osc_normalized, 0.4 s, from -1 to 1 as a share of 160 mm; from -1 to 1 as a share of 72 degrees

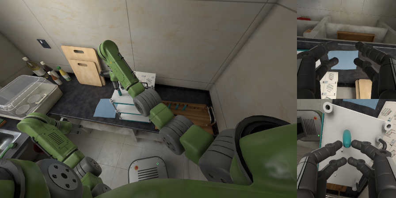R 587 105 401, 0 0 -100, 100 3 0, 15, tips 18 -15 147, 18 17 147, -18 9 144, -18 -7 144. L 398 434 247, 22 -6 -97, 26 96 0, 32, tips 18 24 146, 18 -24 147, -18 -24 146, -18 24 146. Base. Camera 106 -9 902, 57 -9 -81, -16 -99 0

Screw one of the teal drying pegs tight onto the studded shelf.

[0.078, 0.044, 0.034, 0.005, 0.001, 0.668, 0.68, 0.000, -0.018, 0.000, 0.000, 0.007, 0.002, 0.000, 0.033, 0.006, 0.000, -0.042, 0.006, 0.000, 0.000, 0.000, 0.000, 0.000, 0.000, 0.49, 0.000, 0.000, 0.000, 0.000, 0.000, 0.000, 0.000, 0.000, 0.000, 0.000, 0.000, 0.000, 0.000, 0.000, 0.000]
